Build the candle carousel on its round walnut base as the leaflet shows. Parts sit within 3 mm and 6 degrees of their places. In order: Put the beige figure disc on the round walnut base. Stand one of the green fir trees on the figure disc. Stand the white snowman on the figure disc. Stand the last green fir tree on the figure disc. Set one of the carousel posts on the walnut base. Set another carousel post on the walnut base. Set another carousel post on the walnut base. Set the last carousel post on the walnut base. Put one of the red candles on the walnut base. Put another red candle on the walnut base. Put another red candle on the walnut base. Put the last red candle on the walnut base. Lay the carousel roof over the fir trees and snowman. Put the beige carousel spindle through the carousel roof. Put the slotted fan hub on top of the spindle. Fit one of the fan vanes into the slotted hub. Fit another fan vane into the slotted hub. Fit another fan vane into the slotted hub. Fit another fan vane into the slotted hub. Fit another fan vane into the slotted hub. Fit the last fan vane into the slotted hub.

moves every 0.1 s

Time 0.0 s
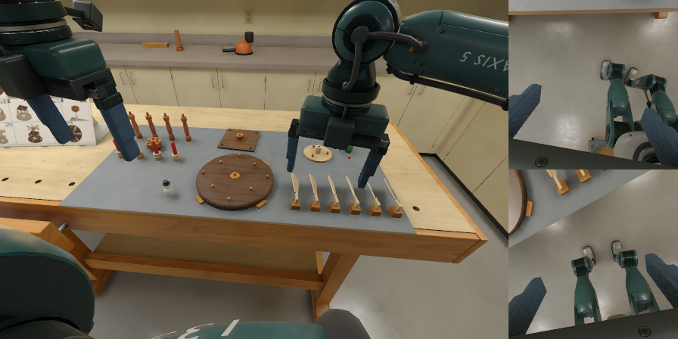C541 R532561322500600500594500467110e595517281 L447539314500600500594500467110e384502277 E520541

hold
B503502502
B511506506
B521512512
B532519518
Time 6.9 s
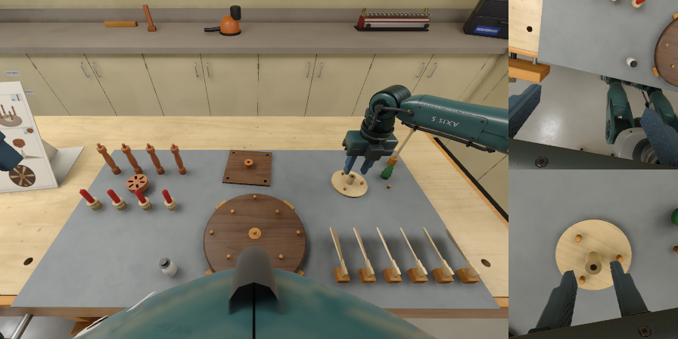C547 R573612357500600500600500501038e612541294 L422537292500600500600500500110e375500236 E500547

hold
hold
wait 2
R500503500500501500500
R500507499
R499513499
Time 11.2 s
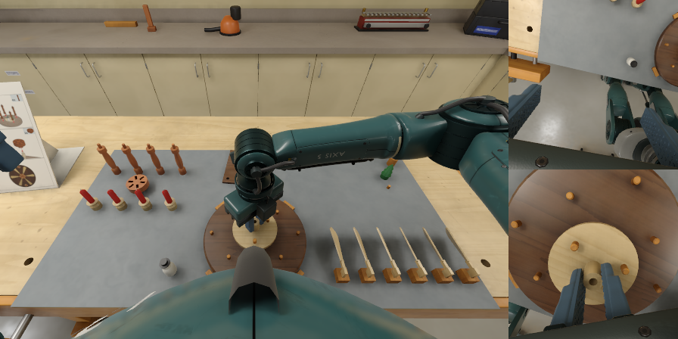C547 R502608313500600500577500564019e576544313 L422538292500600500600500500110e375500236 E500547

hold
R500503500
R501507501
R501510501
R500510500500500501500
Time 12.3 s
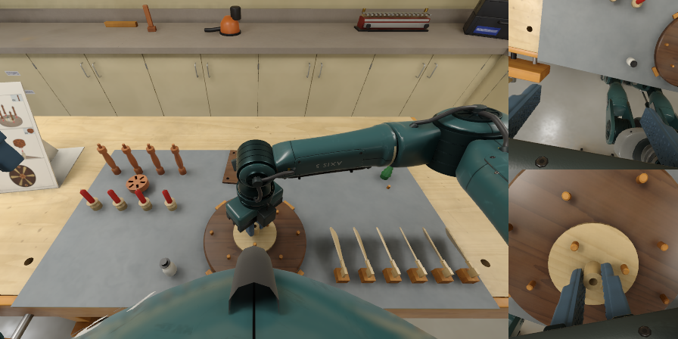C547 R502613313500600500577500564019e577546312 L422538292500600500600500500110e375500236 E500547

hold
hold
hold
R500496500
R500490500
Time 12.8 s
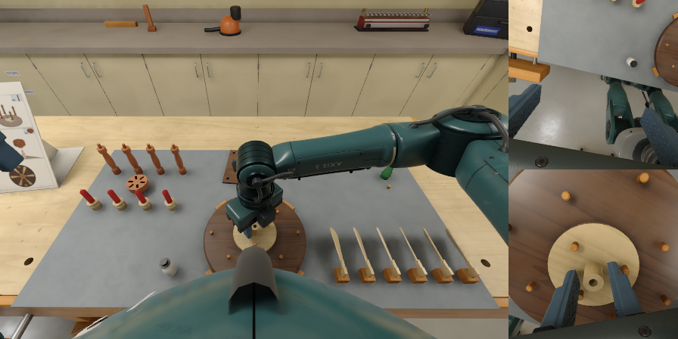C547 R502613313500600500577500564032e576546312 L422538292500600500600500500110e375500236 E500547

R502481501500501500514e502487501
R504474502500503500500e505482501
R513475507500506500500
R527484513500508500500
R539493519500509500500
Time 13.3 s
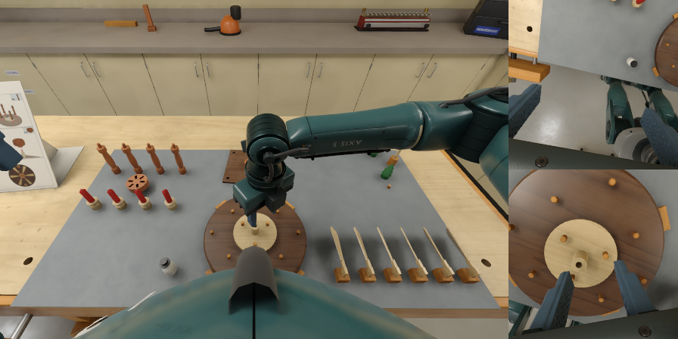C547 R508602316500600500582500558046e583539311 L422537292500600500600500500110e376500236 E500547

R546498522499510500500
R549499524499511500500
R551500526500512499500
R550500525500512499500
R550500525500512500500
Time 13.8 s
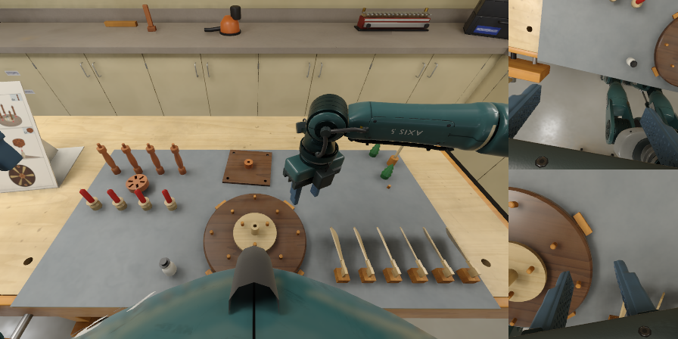C547 R534602329500600499592501540046e603538301 L422537292500600500600500500110e375500236 E500547

R550500525501511500500
R551500525500511499500
R551500525500511499500
R550500525500512500500
R550500525500512500500e512496488
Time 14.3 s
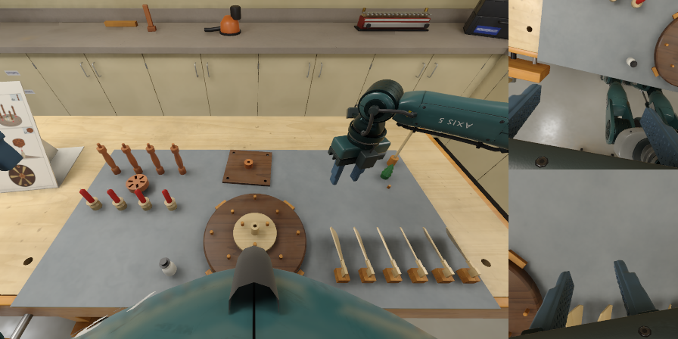C547 R560602342499600500598501520046e615538291 L422537292500600500600500500110e375500236 E500547

R550499525500511499500
R550499525501511499500
R550499525501512500500
R550500525500512500500
R549500524500511500500
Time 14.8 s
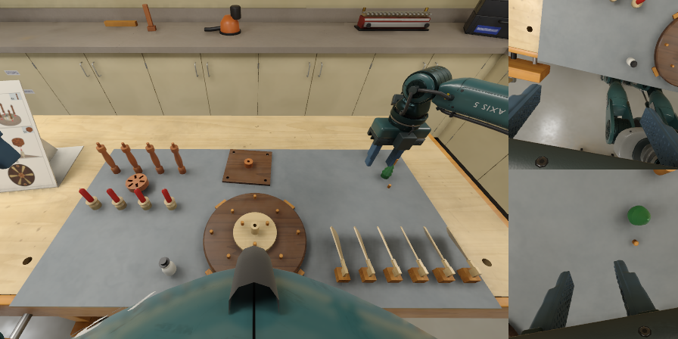C547 R587601356499600500600501498046e618537288 L422536292500600500600500500110e375499236 E500547

R543503521500510499500
R535506517500509499500
R523510512501507499500
R510513507501504500500
R503511502500502500500
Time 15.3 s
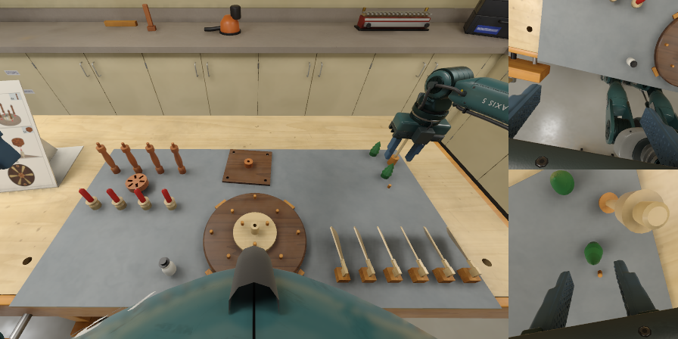C547 R603605364499600500599501484046e616539290 L422537292500600500600500500110e375499236 E500547

R500505501
hold
hold
hold
R500504499
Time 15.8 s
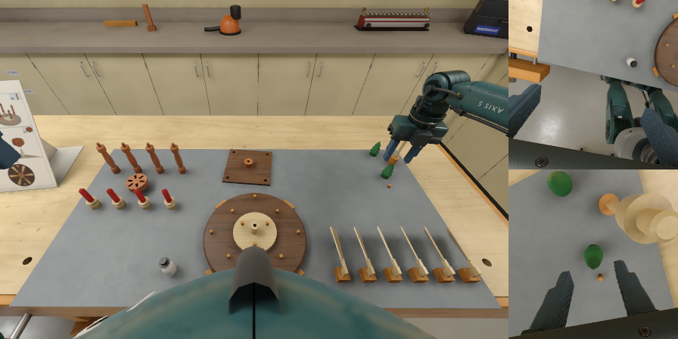C547 R603606364499600500599501483046e616540291 L422537292500600500600500500110e375499236 E500547

R500509499500500499500
R500518499
R499525500
R500528501
R500526500
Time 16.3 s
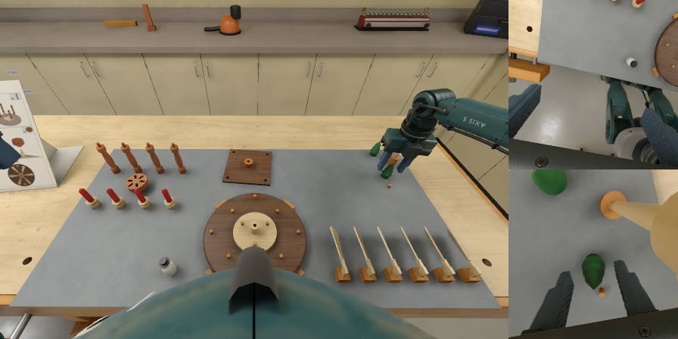C547 R603617364500600500599500483046e614544292 L422537292500600500600500500110e375499236 E500547

R500520500
R500512500501500500500
R500506500
hold
hold
R500500500500500500460
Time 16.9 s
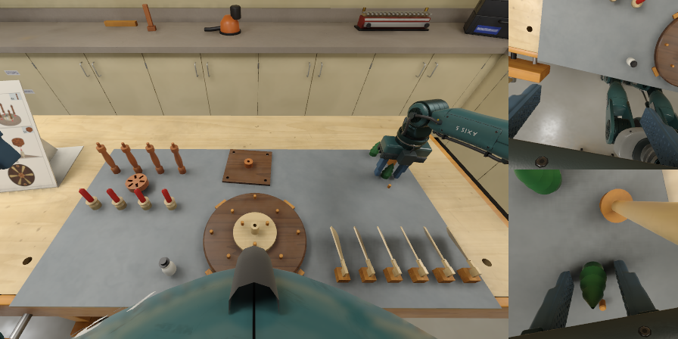C547 R603622364500600500599500483046e613546292 L422537292500600500600500500110e376499236 E500547

R500500500500500500460
R500500500500500500460
R500500500500500500464
hold
hold
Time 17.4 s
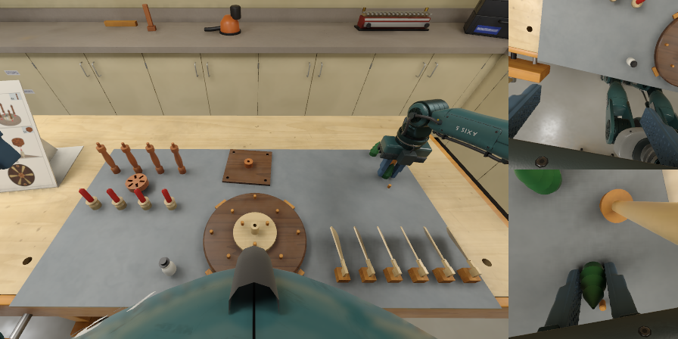C547 R603622364500600500599500483026e613546292 L422537292500600500600500500110e376499236 E500547

R500499500
R500494500
R499487500
R496479498500499500500e504487499
R491475496500498500500
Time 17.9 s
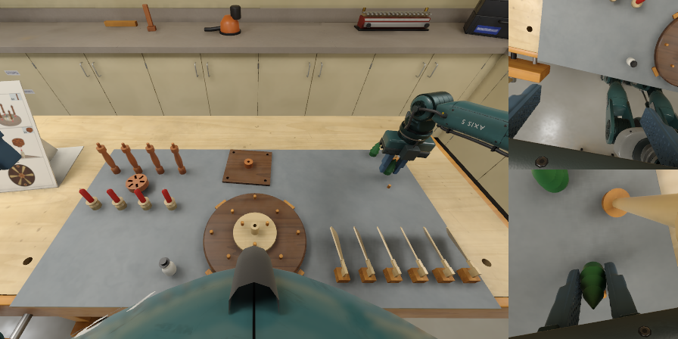C547 R602616363500600501599500484026e615544291 L422537292500600500600500500110e375500236 E500547

R479479491500496500500
R466488486499494500500
R457493482499492500500
R453495480500491500500
R451495479500491500500
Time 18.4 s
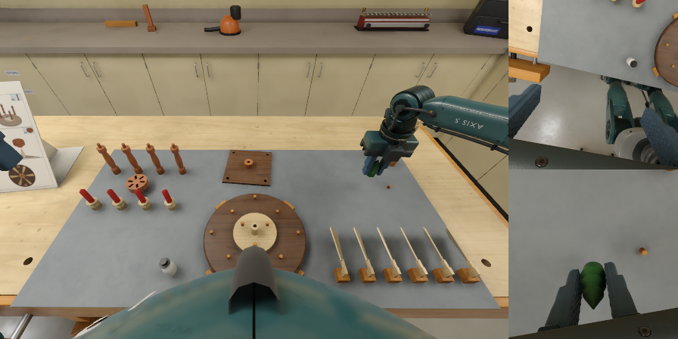C547 R582610355501600501600499497026e617540289 L422537292500600500600500500110e375500236 E500547

R451495480500491501500
R451495480499491501500
R451495479499492500500
R451495480500492500500
R451495480500491500500e484498515
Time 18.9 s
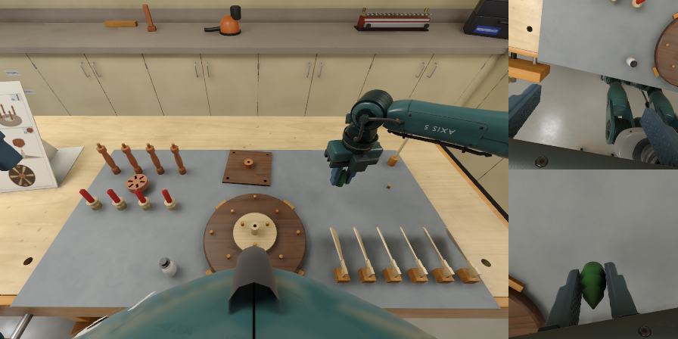C547 R556608344501600501599499513026e612540294 L422537292500600500600500500110e375500236 E500547

R452495479500491501500e482496516
R451496479500491501500
R451496480499491500500
R451495480499491500500
R452495480500491500500
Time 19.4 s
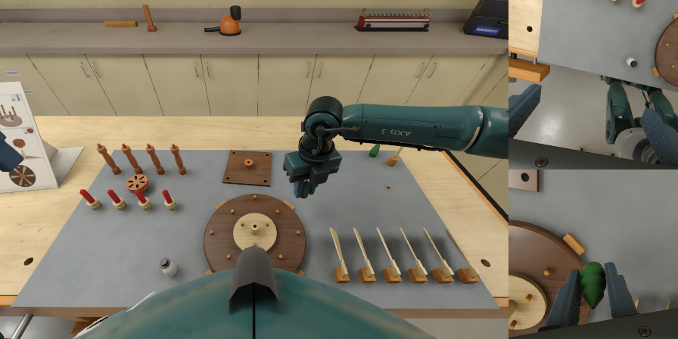C547 R530606332501600500596499529026e600540303 L422538292500600500600500500110e375500236 E500547

R451495479500491500500
R451495479500491500500
R451495480500491501500
R452495480500491501500
R455496481500492500500
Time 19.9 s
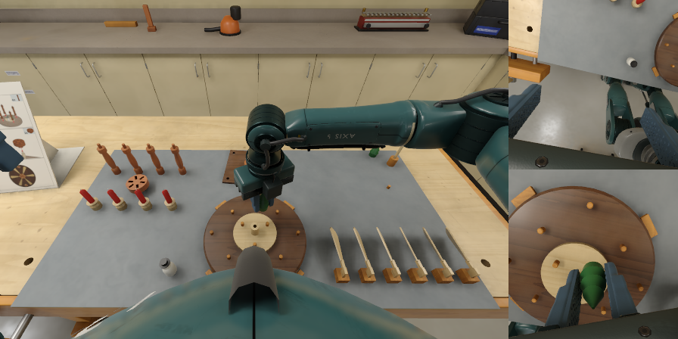C547 R504603321501600500589499545026e580540312 L422537292500600500600500500110e375500236 E500547

R463501484500493500500
R473506488500495501500
R485511494
R495512498500499500500
R500508500
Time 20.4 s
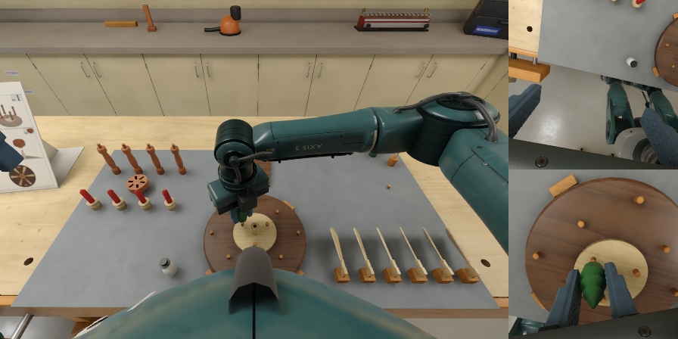C547 R494607317501600500586499550026e569543314 L422537292500600500600500500110e375500236 E500547

hold
R500500500
hold
R500501500
R500505500
R500509500
R500512500500500501500
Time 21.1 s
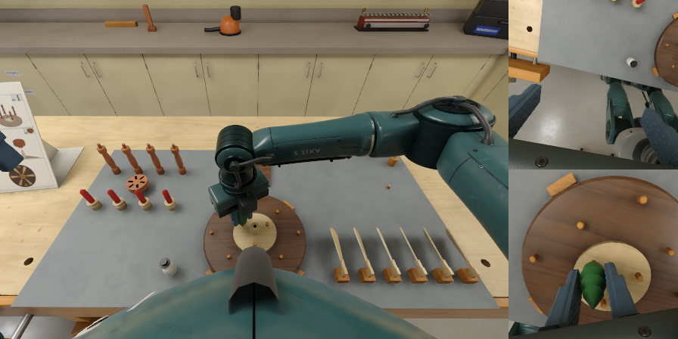C547 R494610317500600500586500550026e569544314 L422537292500600500600500500110e375500236 E500547

R500514500
R500513499
R500509500
R500505500
hold
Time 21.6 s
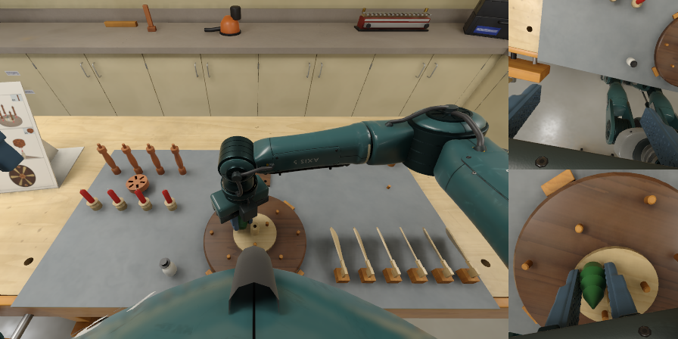C547 R494615317500600500586500550026e569547314 L422537292500600500600500500110e375500236 E500547

hold
hold
hold
R500500500500500500512
hold
hold
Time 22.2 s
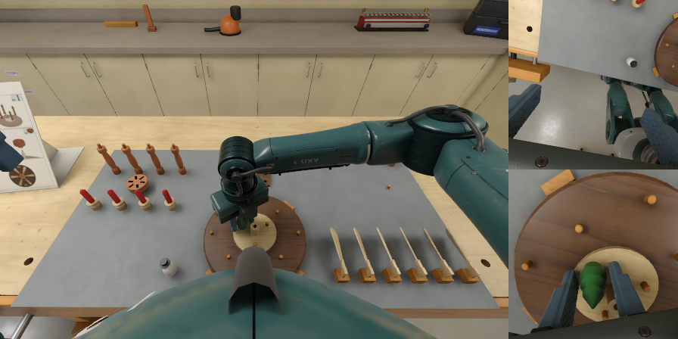C547 R494615317500600500586500550038e569547314 L422537292500600500600500500110e375500236 E500547

hold
R500498500
R500492500
R500483500
R500473500
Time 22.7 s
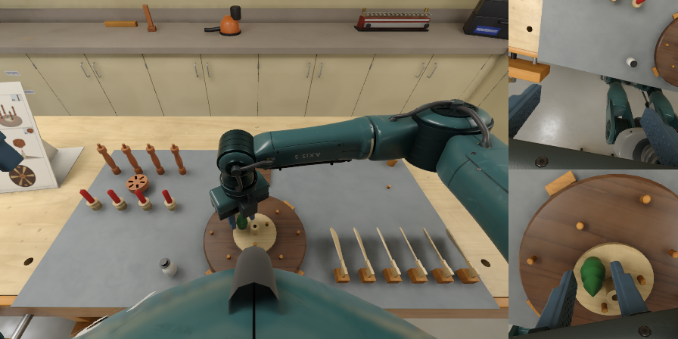C547 R494610317500600500586500550038e569545314 L422537292500600500600500500110e375500236 E500547

R501466500
R504463501
R512464502500502500500
R526468504500505500500
R539472505499507500500
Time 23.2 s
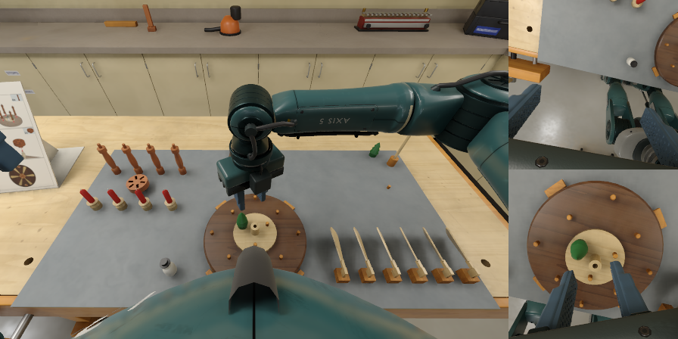C547 R502592318499600501589500546038e576536314 L422538292500600500600500500110e375500236 E500547

R547475506499507500500
R550476507500508500500e544486483
R550477508500509499500e543485480
R549477507499508499500
R550476507499508500500
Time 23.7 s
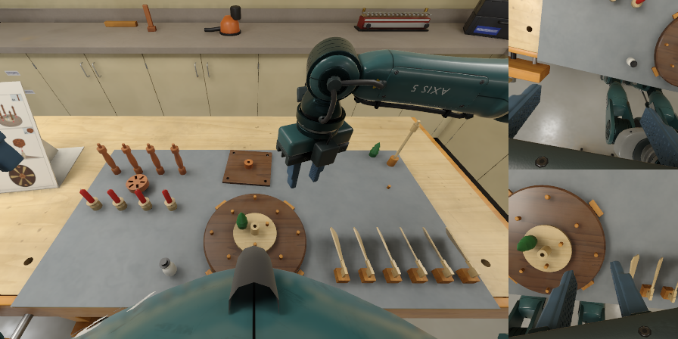C547 R528579322499600500594501533038e599529304 L422537292500600500600500500110e375500236 E500547

R551476507500508500500
R550477507500508499500
R550477507500509499500
R549477508500509500500
R550477508500508500500
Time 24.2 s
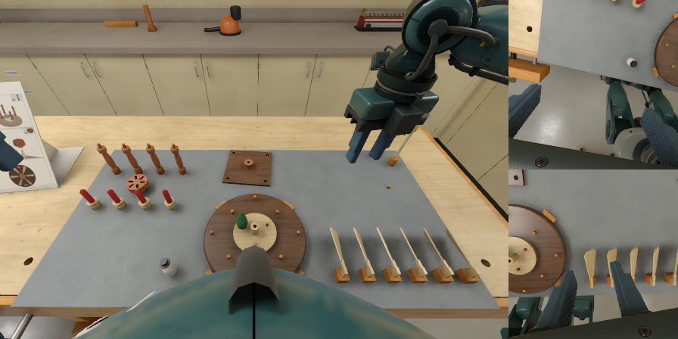C547 R555566326499600501598501518038e617526288 L422537292500600500600500500110e375500236 E500547

R551476507499508499500e520493473
R550476507499508499500
R547477507500508499500
R543481506500507500500
R534489505500506500500
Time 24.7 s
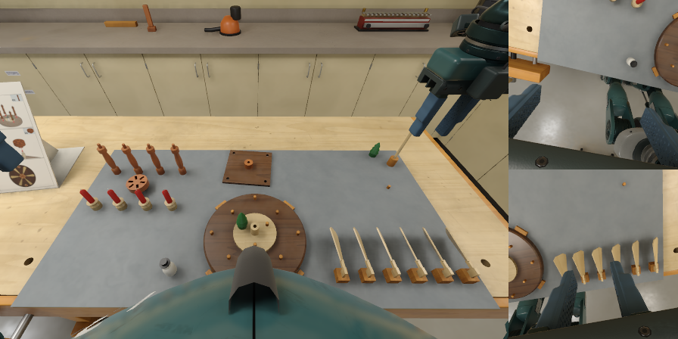C547 R580555329499600500600501504038e626524276 L422538292500600500600500500110e375500236 E500547

R523498504500504499500
R512507502500502499500
R505510501
R501507500
hold
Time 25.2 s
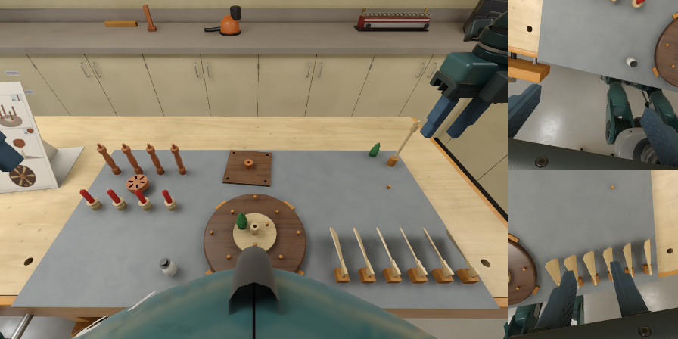C547 R584557330499600500600501501038e628526273 L422537292500600500600500500110e375500236 E500547

hold
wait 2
L499501500
L498502500500498499500
L496504501500497498500
L495505501501496497500e496510495
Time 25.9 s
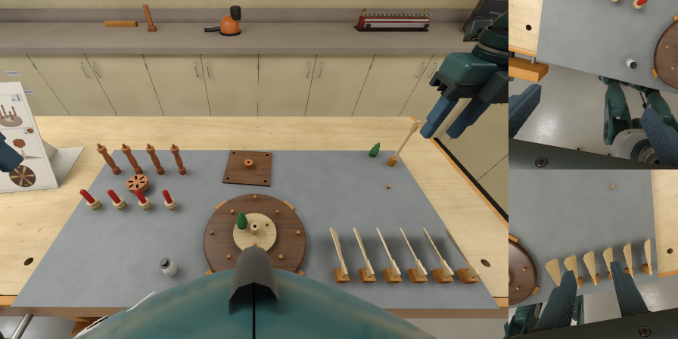C547 R584557330499600500600501501038e628526273 L421539292502600500600498503110e374502236 E500547

L494507501501495496500e495512493
L494509501501494495500e494516494
L494512502501493494500e493520496
L495514503500493494500e492522497
L497515503500494493500e492525499
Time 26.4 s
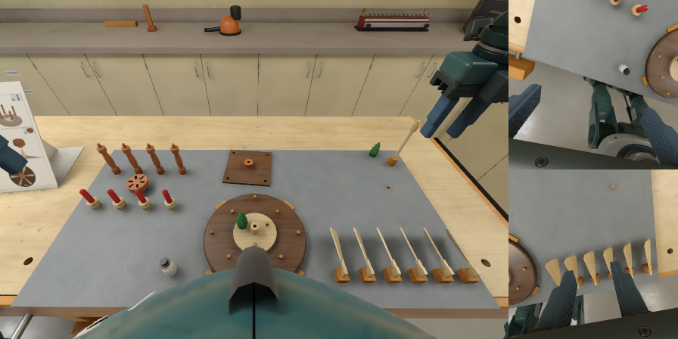C547 R584557330499600500600501501038e628526273 L418544293512599502598488515110e371511233 E500547

L499517504500494493500e493527502
L503519506500494493500
L506520508499496492500e495529510
L510521509498497492500e495530513
L515521509498498493500e496528517
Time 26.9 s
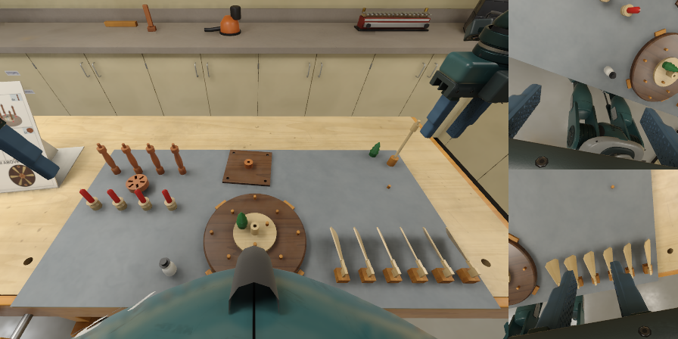C547 R584557330499600500600501501038e628526273 L421555297526597502594474524110e368526237 E500547

L519520510499500495500e499526521
Re499499500 L523518511499502496500e501525526
Re499500500 L526518511498503497500e503521529
L528516510499504498500e504515530
L529514509499505500500e506510532
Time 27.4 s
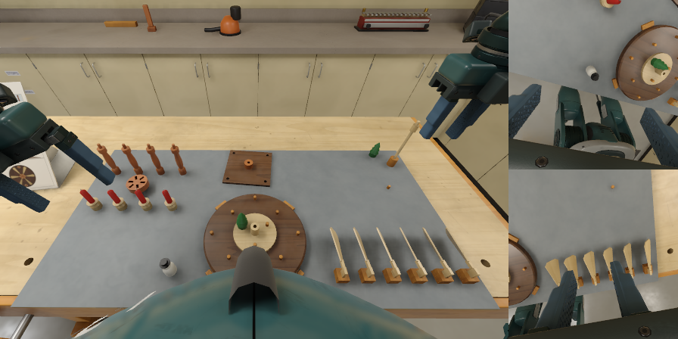C547 R584557330499600500600501501038e628526273 L434565303532595499593469520110e368538251 E500547

L529512508499505502500e508505534
L528511507500505503500e510502534
Re500498499 L526510505500506505500e511497533
L523509504501506506500e511493530
L520508503501505507500e512490528
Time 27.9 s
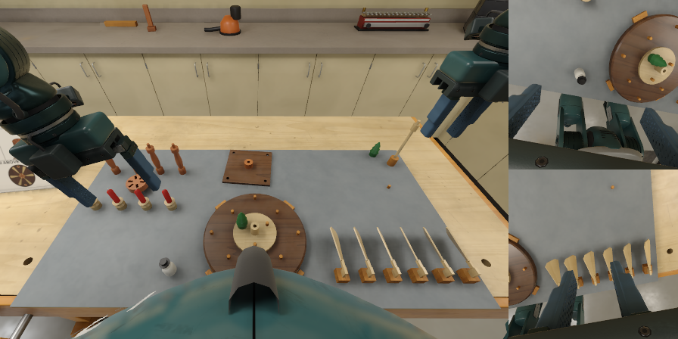C547 R584557330499600500600501501038e628525273 L448570306523597496597478510110e374538269 E500547

L517508502502505508500e512487526
Re500499500 L514507503502505508500e512484523
L511506503502504508500e512485520
L508505502503503508500e510486516
L505504502503503507500e511484513
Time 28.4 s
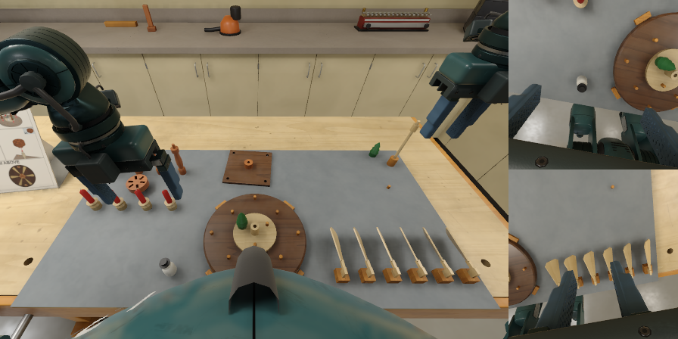C547 R584557330499600500600501501038e628525273 L454574307509600498600491503110e380531281 E500547

L503503502502502506500e508488510
L502502502502501505500e507490508
L501503501502501504500
Le503493502
L500500500500500501500
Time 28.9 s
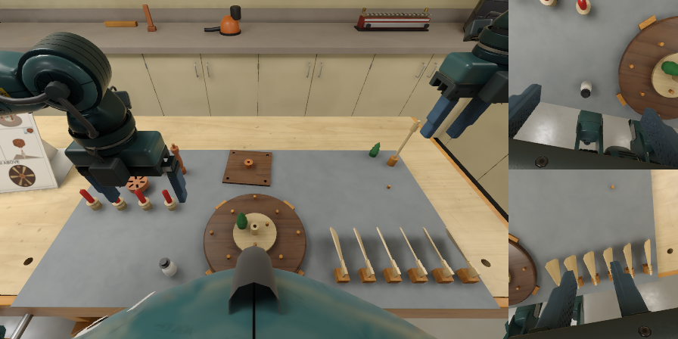C547 R584557330499600500600501501038e628525273 L455575308500600501600500500110e384526284 E500547

hold
hold
L500497500500500500460
L500495499499500500460
L500501496498500500460
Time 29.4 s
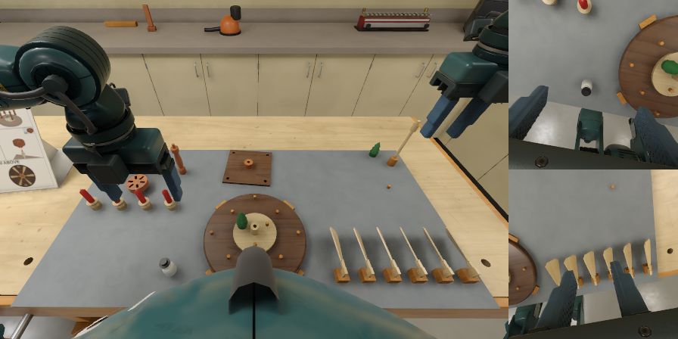C547 R584557330499600500600501501038e628525273 L455574308500600500600500500091e384525285 E500547

L500512493497500500460
L499526489496500500460
L499537486495500500466
L500545483493501500500
L500548482492501500500
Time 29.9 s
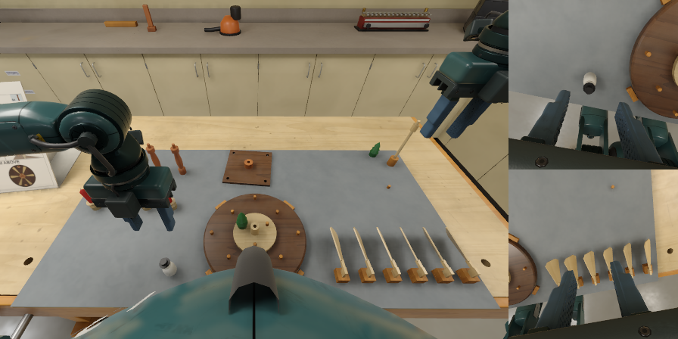C547 R584557330499600500600501501038e628525273 L455591301500599490600500500046e383532285 E500547

L500545483493500500500
L500539486495500500500
L501528492e500509501
L500517497499500500500
L500508499
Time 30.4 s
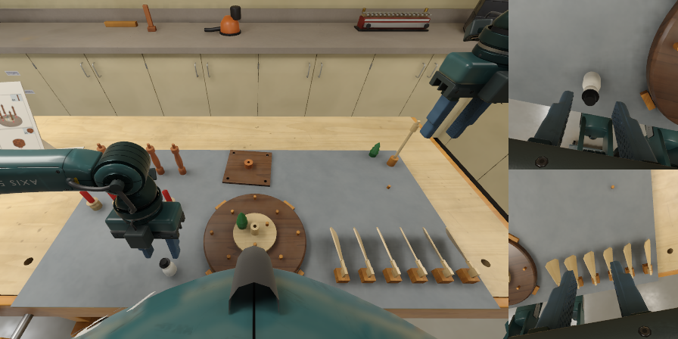C547 R584557330499600500600501501038e628525273 L455607296499599483600501500044e384540285 E500547

hold
hold
hold
L499503501500499499500
L498508500
L498517498499499500500
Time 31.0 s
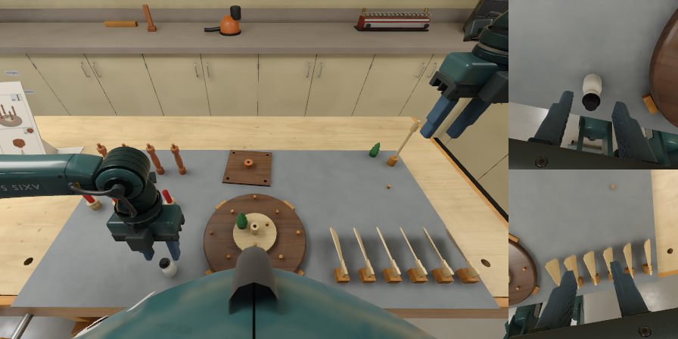C547 R584557330499600500600501501038e628525273 L454610296500599483600500501044e384541285 E500547

L499524497499499500500
L499527496
L499525496
L500519497
L501512498
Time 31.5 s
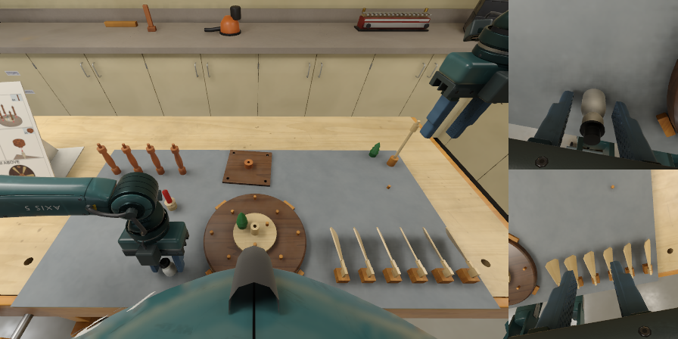C547 R584557330499600500600501501038e628525273 L454622294500598482600500501044e384547285 E500547

L500505499
hold
L500500500
L500500500500500500460
L500500500500500500460
